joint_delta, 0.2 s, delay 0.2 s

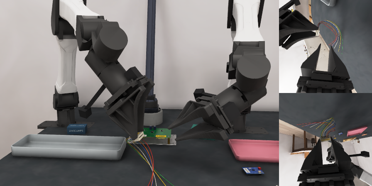R joints 35 21 89 37 64 -33, 408 10 104, 15 64 -75, -97 23 1, 31. L joints 9 9 121 10 42 39, 401 100 106, 31 -80 -51, -4 53 -85, 28. Camera 981 98 310, -97 -13 -20, -13 99 -1

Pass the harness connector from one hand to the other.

R488521469537446401496 L516501545337483600500
